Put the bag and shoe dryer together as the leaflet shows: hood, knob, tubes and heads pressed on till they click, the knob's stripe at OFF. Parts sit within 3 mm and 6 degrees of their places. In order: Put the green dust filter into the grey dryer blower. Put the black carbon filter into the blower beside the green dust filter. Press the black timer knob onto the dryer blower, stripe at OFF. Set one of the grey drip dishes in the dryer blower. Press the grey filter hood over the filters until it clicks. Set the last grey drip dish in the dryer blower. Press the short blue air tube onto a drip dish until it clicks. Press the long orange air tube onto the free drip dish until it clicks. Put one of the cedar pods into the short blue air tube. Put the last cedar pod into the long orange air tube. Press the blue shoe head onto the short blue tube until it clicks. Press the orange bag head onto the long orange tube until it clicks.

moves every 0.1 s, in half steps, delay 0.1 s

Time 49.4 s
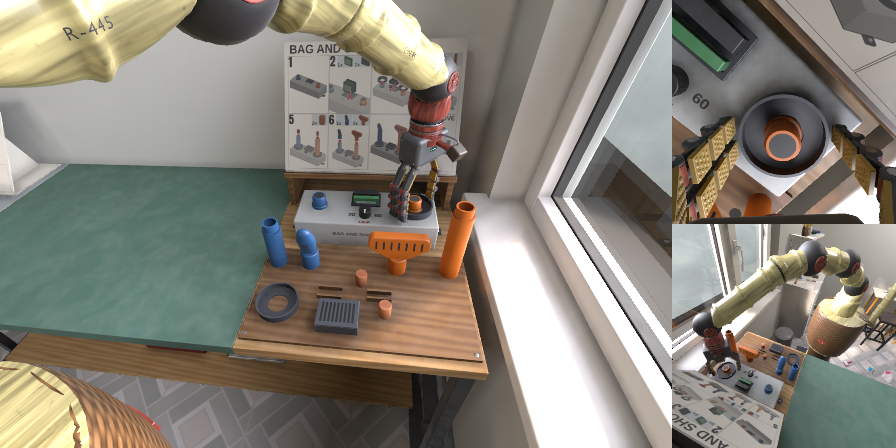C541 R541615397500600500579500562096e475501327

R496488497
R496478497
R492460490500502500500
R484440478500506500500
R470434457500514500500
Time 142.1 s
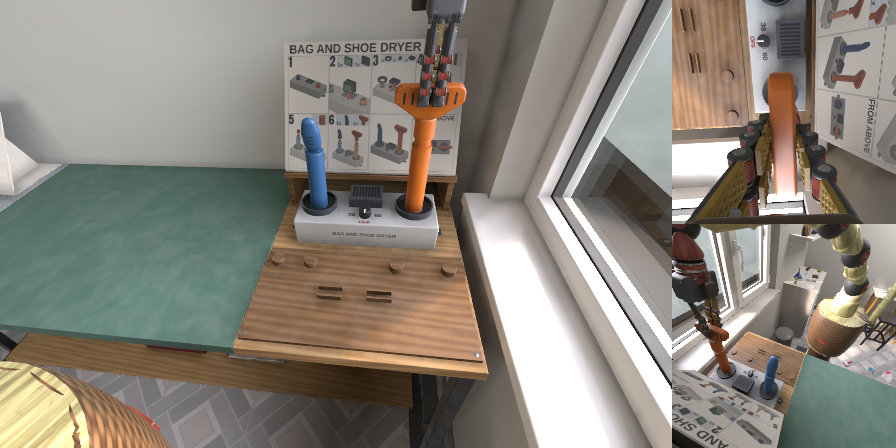C541 R541551396501600505512495599021e466472317

R498502502496500501500
R498506502494500501500
R498508502494500501500
R498508500
R496510497
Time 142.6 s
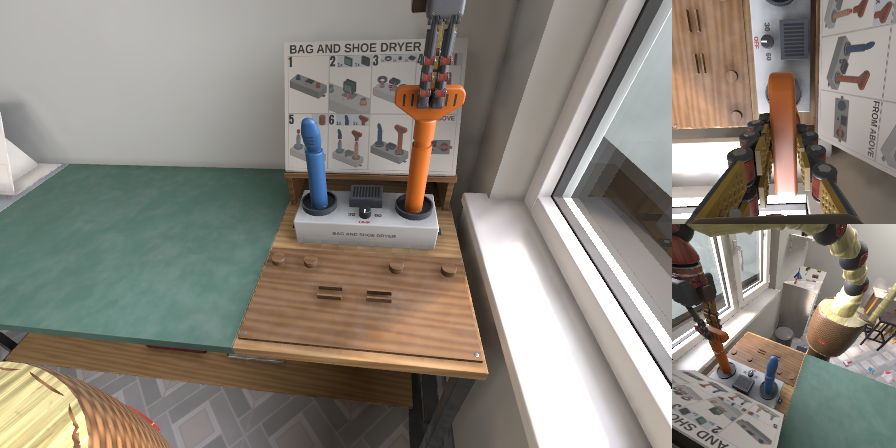C541 R541553397500600500512500599021e468476320

R496512497
R496512497
R496510497
R496512497
R496514497
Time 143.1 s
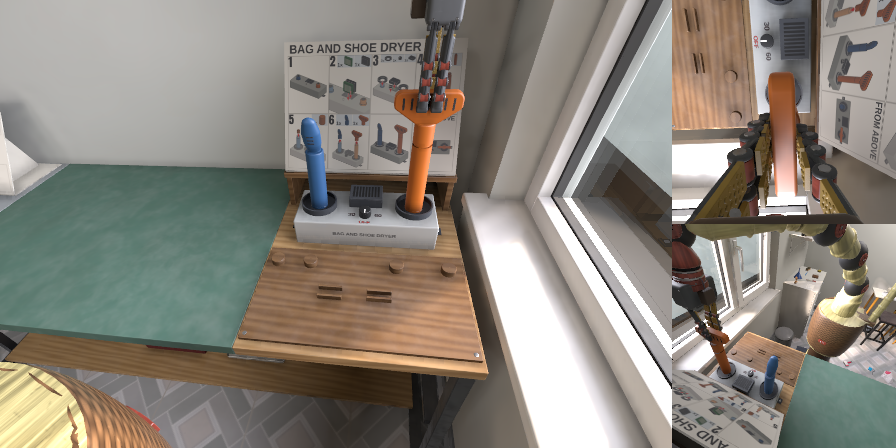C541 R541555397501600500512500599021e468477320

R496518497
R496522497
R496524497
R496520497
R494524497
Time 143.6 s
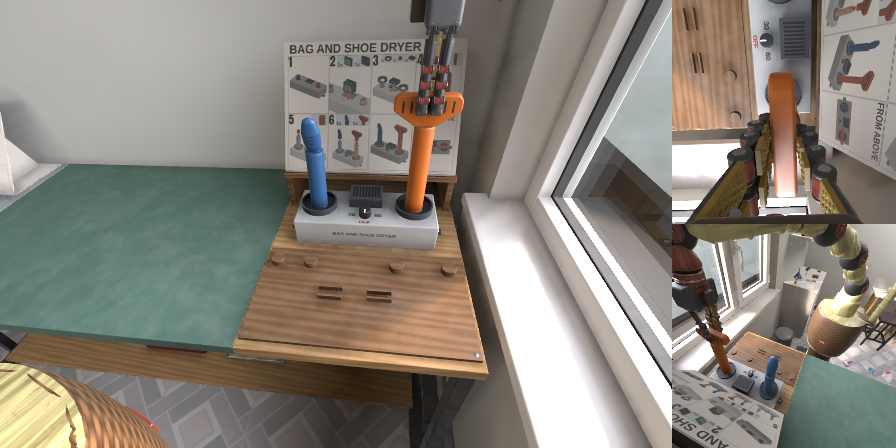C541 R541556397501600501512499599021e468477320

R498498500
hold
hold
R496498497
hold
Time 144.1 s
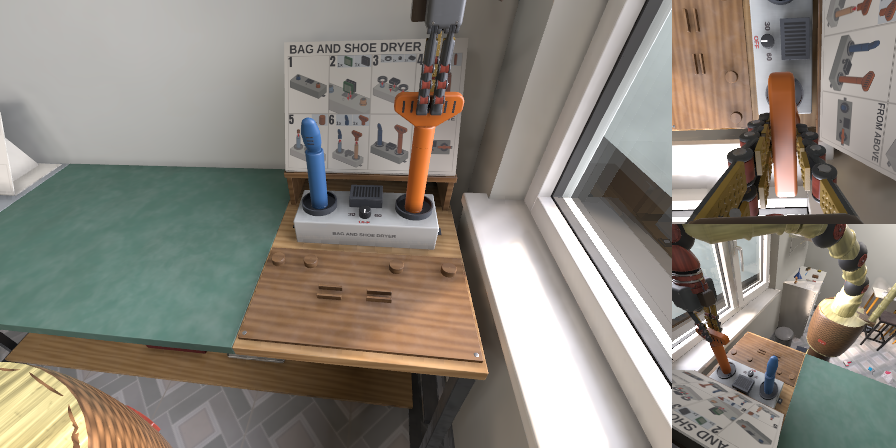C541 R541556397500600500512500599021e468478321

hold
R496494497
R496492497
hold
R496490497
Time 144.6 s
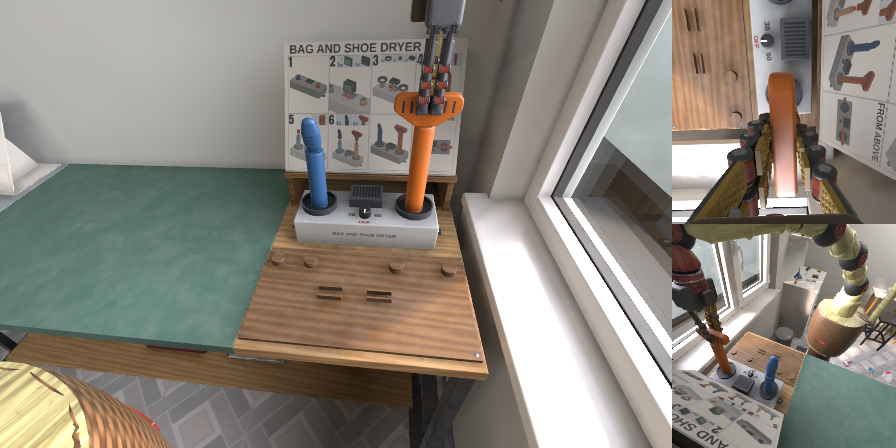C541 R541556397500600500512500599021e468477320

hold
hold
R494496497
hold
hold
hold
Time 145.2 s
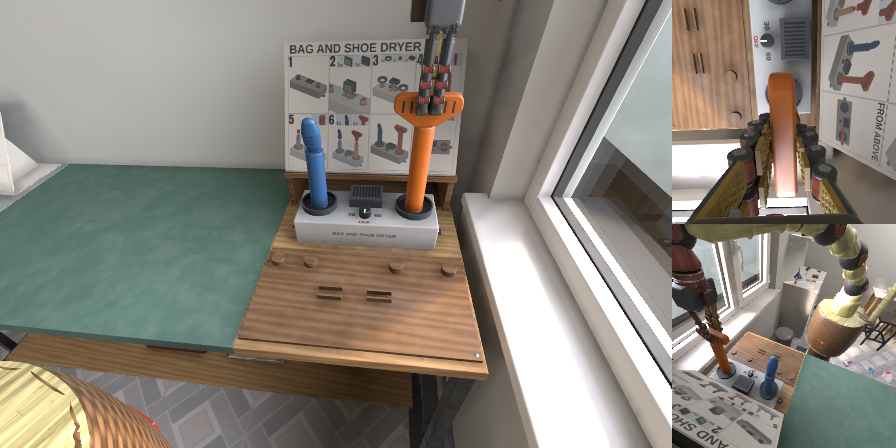C541 R541556397501600500512500599021e467476320

hold
hold
hold
hold
R496496497500500500511
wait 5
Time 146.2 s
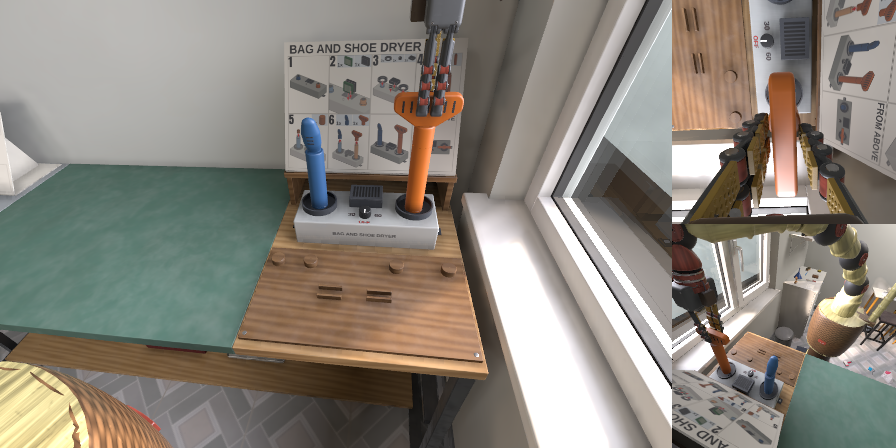C541 R541556397501600500512500599032e467476320

R496494499
R496480499
R496460497
R492434486
R483424470
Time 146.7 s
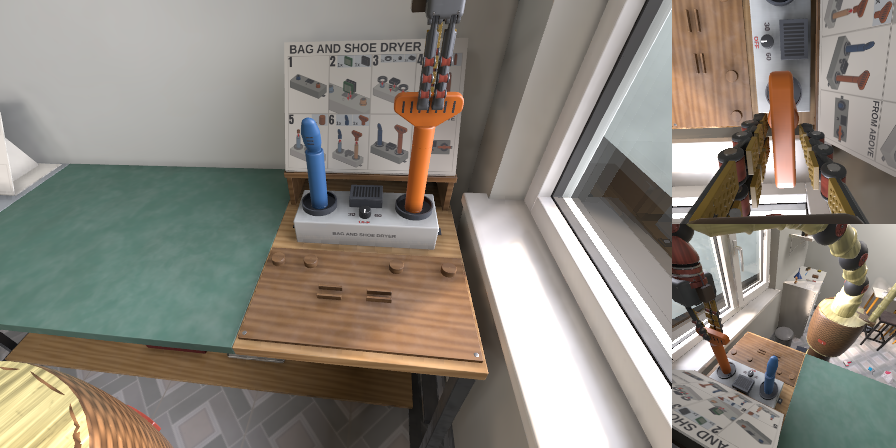C541 R541551397501600500512500599032e467476320

R468442445
R455472420
R447488404
R447488398
R448488402
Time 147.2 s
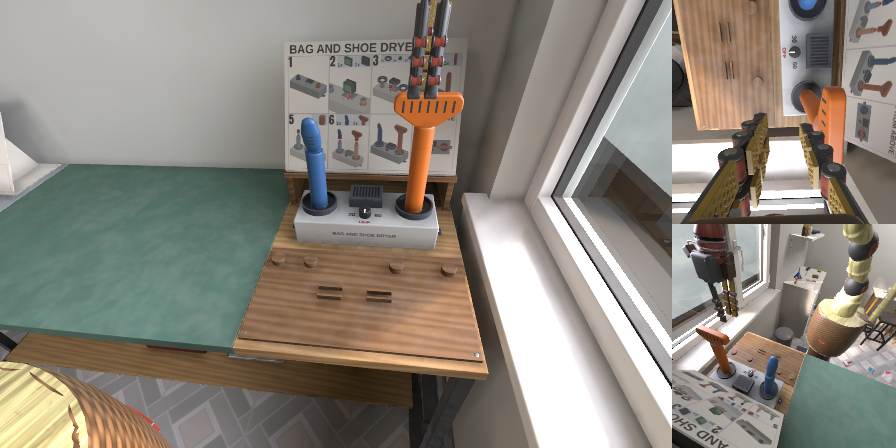C541 R532542380501600501512499599032e458458307

R451490409
R462492432
R474494454
R486496477
hold
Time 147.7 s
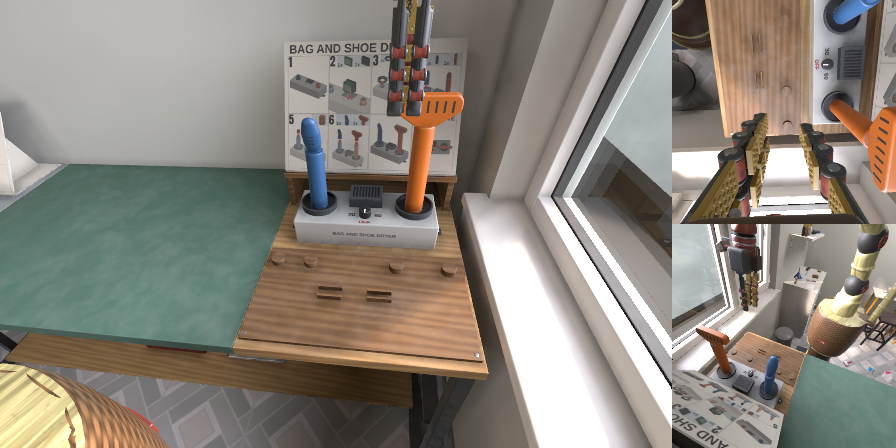C541 R522540362501600501512499599032e447445292

hold
R498496500498500500500
hold
hold
hold
